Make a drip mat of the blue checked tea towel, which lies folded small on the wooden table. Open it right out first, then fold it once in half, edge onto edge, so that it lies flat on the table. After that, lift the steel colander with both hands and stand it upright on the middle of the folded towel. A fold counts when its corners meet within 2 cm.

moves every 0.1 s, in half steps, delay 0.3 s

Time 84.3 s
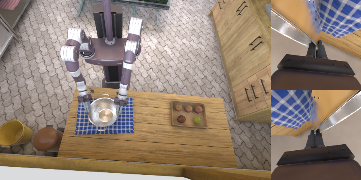C564 R433775326525554419590456498006e420676383 L491776322481565427597526499010e509689412

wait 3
R497500502 L507498503
L507500503
hold
hold
R501498502500500500500 L501496502
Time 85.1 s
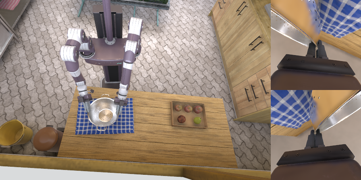C564 R433775326524553419590457499006e420676383 L491776322481565427597526498010e509689412

hold
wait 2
R501498502499500503536 L499500503500500500532
hold
hold
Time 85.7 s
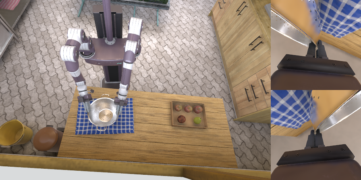C564 R433775325525553419590456498006e420676383 L491776322481565427597526498010e509688412

hold
hold
hold
hold
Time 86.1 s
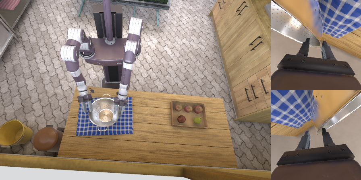C564 R434775325524554419590457498042e420676383 L490776322481565427597526498042e509689412

hold
R499498503 L502496503
R492490510499500503500 L507488507
R485480518 L512478516
R482470528 L515466521
R479464531 L515460524
R476460534 L515454528
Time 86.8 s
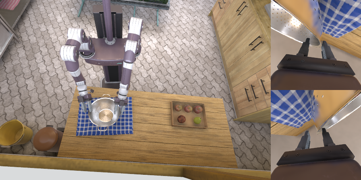C564 R432774327523554419591458499042e419674385 L491775323481565427597526498042e510686414

R474458537 L519452531
R468452543 L525448536
R464446548 L529444543
R464446548 L530444545
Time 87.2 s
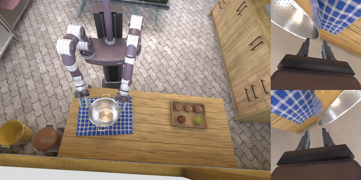C564 R428767332523554419591458499042e416668390 L494767328481565427597526498042e512680419

R466452547 L529448543
R471460537 L524460535
R481472526 L517472524
R490484514 L512484512
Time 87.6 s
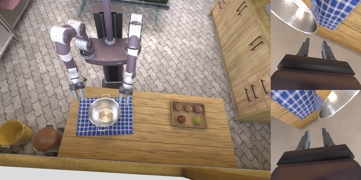C564 R419755344523554419591458499042e409655405 L501754338481565427597526498042e515662426

hold
hold
hold
hold
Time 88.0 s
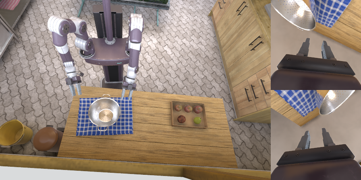C564 R416750349523553419591458499042e408651410 L504749343481565427597526498042e516657428

L499498503
hold
R506500501
hold
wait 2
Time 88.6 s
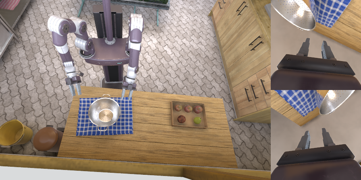C564 R416750348523554419591458499042e408651410 L504749343482565427597526498042e516657428

hold
hold
hold
hold
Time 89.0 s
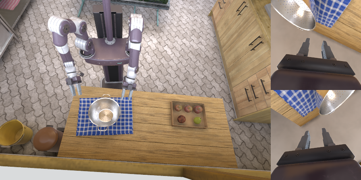C564 R416750348524554419591458499042e409652410 L504749343482565427597526498042e516657428

hold
hold
hold
hold
